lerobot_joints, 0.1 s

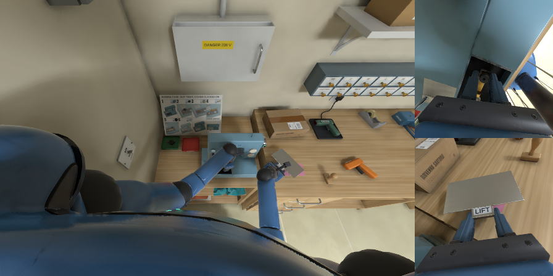R joints -6 -7 93 -44 -56 -116, 506 -303 923, 56 -52 -65, -68 -73 0, 44. L joints -30 14 71 0 -85 147, 461 -3 865, 0 0 -100, -89 -46 0, 27. Torso joints 832. Base. Head 15 57. Camera 98 17 1744, 52 14 -84, 25 -97 0
{"right_j1.pos": -5.5, "right_j2.pos": -7.5, "right_j3.pos": 92.6, "right_j4.pos": -43.5, "right_j5.pos": -56.1, "right_j6.pos": -116.2, "right_grip.pos": 46, "left_j1.pos": -29.9, "left_j2.pos": 14.3, "left_j3.pos": 70.5, "left_j4.pos": 0.0, "left_j5.pos": -84.7, "left_j6.pos": 147.0, "left_grip.pos": 28, "t1.pos": 831.8, "forward.pos": 0.0, "left.pos": 0.0, "turn_left.pos": 0.0, "pan.pos": 14.7, "tilt.pos": 57.4}

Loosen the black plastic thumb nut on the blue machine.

{"right_j1.pos": -5.6, "right_j2.pos": -7.5, "right_j3.pos": 92.7, "right_j4.pos": -43.7, "right_j5.pos": -56.1, "right_j6.pos": -116.0, "right_grip.pos": 36, "left_j1.pos": -29.9, "left_j2.pos": 14.3, "left_j3.pos": 70.6, "left_j4.pos": 0.0, "left_j5.pos": -84.8, "left_j6.pos": 129.7, "left_grip.pos": 28, "t1.pos": 831.8, "forward.pos": -0.1, "left.pos": -0.1, "turn_left.pos": 0.0, "pan.pos": 14.6, "tilt.pos": 57.4}
